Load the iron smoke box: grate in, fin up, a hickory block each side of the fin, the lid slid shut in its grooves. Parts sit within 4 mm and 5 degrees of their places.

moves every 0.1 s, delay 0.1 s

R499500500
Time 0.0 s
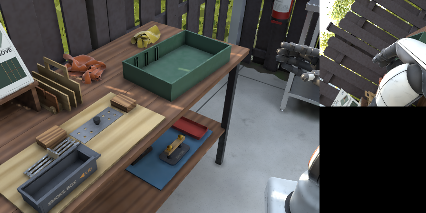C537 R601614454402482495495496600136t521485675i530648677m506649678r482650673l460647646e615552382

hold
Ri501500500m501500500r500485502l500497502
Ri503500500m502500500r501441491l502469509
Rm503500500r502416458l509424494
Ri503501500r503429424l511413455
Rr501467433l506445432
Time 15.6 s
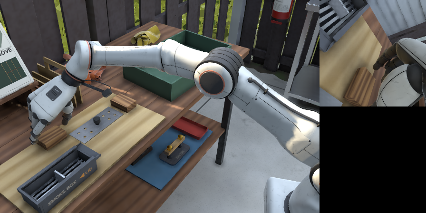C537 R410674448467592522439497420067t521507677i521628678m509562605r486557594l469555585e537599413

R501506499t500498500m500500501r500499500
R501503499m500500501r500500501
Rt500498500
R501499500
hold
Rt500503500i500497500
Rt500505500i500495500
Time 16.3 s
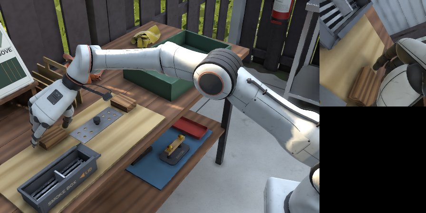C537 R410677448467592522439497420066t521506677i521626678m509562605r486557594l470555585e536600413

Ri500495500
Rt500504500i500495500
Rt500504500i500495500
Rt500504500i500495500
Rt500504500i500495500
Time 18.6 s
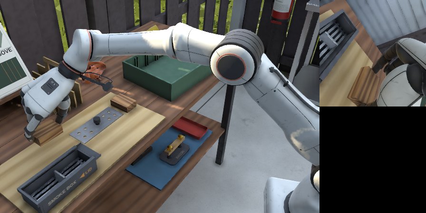C537 R415658427466592520440494420054t522515677i521616678m509564589r486560580l469559573e547579400

R514499447497499501500
R514498447497499501500
R513499451498499501500
R512500457498499501500
R508503470
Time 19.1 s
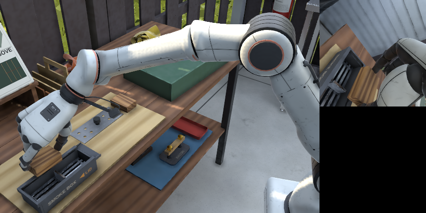C537 R421658399463591516441490420054t521515677i521616678m509564589r486560580l469560573e556568388

R505505482
R503504493499500500500
hold
hold
hold
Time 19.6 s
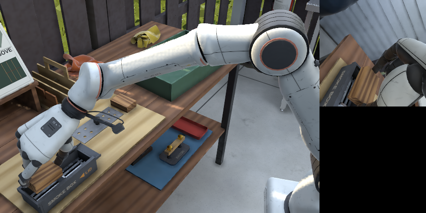C537 R423660392463592515441489420054t521515677i521616678m509564589r486560580l469560573e556567387

R500504500
R500510500
R500513499
R501511500500500501500
R502509500
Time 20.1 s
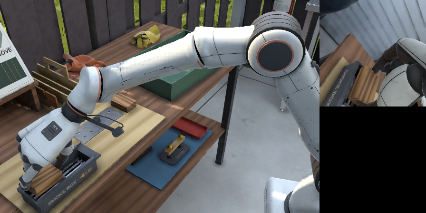C537 R422665392463592515441489420054t521515677i521616678m509564589r486560580l469560573e555568387

R502507500
R501503500
hold
hold
hold
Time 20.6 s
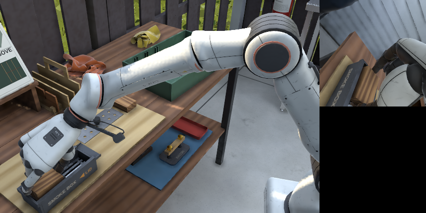C537 R422667392462591515441489420054t521515677i521616678m509564589r486560580l469560573e554569387

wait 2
Rt500505500i500495500
R501498500t501500500i500499500
R501497500t500499500i500501500
R501496500t500499500i500502500
Rt499498500i500502500
R501498501t500496500i500505500m500499503r500499502l500499502
Rt500493500i500508500m500499508r500496504l500500504
